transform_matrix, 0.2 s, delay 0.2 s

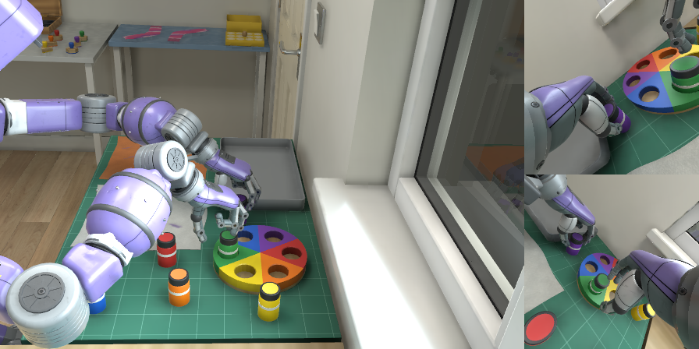R 628 -46 102, 4 1 -100, 94 33 5, 47, tips 15 16 124, 24 78 125, 6 78 125, -10 41 62. L 689 122 54, 14 -3 -99, -97 21 -15, 33, tips 15 -23 124, 24 -71 125, 6 -71 125, -10 -40 60. Base. Camera 559 -883 722, 15 85 -50, 99 -15 5
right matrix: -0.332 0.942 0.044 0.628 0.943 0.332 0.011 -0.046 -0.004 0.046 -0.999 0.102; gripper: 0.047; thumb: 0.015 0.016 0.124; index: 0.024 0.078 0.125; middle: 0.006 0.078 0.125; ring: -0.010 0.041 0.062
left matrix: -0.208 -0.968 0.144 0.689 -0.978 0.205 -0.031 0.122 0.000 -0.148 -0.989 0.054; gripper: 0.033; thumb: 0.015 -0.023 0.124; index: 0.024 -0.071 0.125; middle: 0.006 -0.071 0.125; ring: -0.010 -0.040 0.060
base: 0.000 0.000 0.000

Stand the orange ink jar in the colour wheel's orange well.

right matrix: -0.242 0.962 0.127 0.562 0.970 0.240 0.028 -0.112 -0.003 0.130 -0.992 0.100; thumb: 0.015 0.015 0.124; ring: -0.010 0.040 0.065
left matrix: -0.228 -0.963 0.147 0.731 -0.974 0.225 -0.033 0.072 -0.001 -0.151 -0.989 0.092; gripper: 0.018; thumb: 0.016 -0.040 0.120; index: 0.023 -0.063 0.124; middle: 0.006 -0.063 0.123; ring: -0.010 -0.041 0.057
